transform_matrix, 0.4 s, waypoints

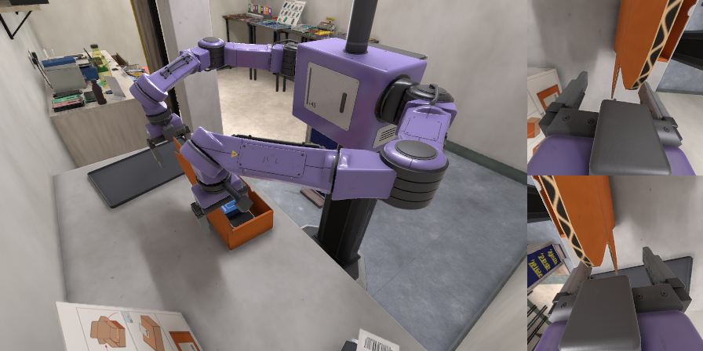R 554 -192 994, -13 10 -99, 99 6 -12, 94. L 540 118 994, -13 -11 -99, -99 -2 13, 94. Base. Camera 694 530 1465, -42 -66 -63, -84 54 0
right matrix: -0.048 0.991 -0.128 0.554 0.993 0.061 0.099 -0.192 0.106 -0.122 -0.987 0.994; gripper: 0.094
left matrix: 0.036 -0.991 -0.125 0.540 -0.994 -0.023 -0.106 0.118 0.102 0.129 -0.986 0.994; gripper: 0.094
base: 0.000 0.000 0.000

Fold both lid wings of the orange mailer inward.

right matrix: -0.057 0.990 -0.125 0.551 0.992 0.071 0.106 -0.194 0.114 -0.118 -0.986 0.995; gripper: 0.013
left matrix: 0.045 -0.993 -0.108 0.539 -0.993 -0.034 -0.109 0.116 0.105 0.112 -0.988 0.995; gripper: 0.010
